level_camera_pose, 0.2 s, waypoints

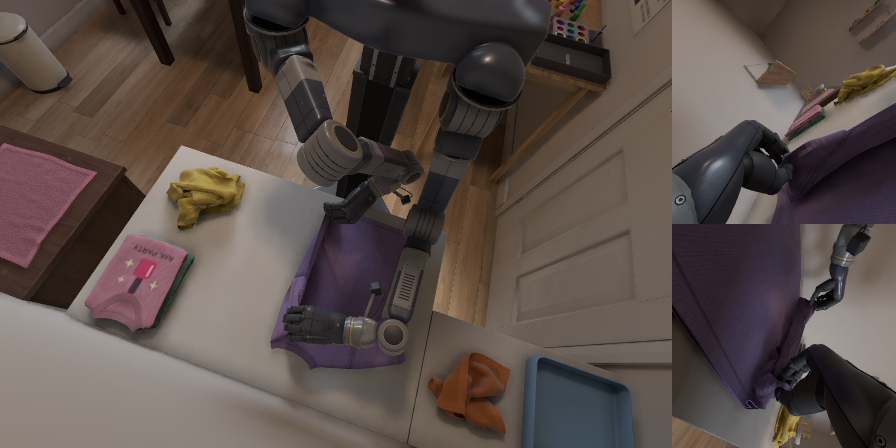R 48 785 395, -73 63 25, -33 0 -95, 0, tips 16 42 123, 21 58 125, 4 56 125, -12 52 122, -28 54 109. L -43 772 101, -64 76 11, 75 65 -13, 3, tips 16 -41 122, 21 -59 125, 4 -57 125, -12 -54 122, -28 -56 109. Base. Camera 1615, 7 91 41, 100 -7 0
R512696349427563525467500405000t500500500i500500500m500500500r500500500l500500500 L489693275436576511575565487003t500500500i500500500m500500500r500500500l500500500 B500500500

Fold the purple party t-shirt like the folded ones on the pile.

R516698348423558527467500406000t500506498i500495497m500499499 L495696273430571508570571492000t500495498i500504499m500501499l500499500
